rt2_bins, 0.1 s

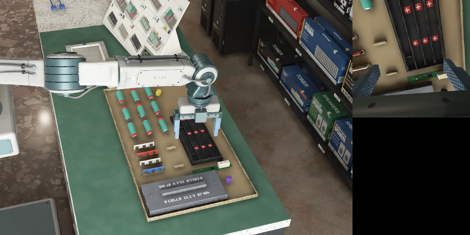R 673 -271 92, 0 1 -100, 99 -17 -1, 104. Base. Camera 243 -1300 1105, 25 71 -65, 95 -30 4

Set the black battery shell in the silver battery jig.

0 132 127 121 128 128 136 14 128 128 128
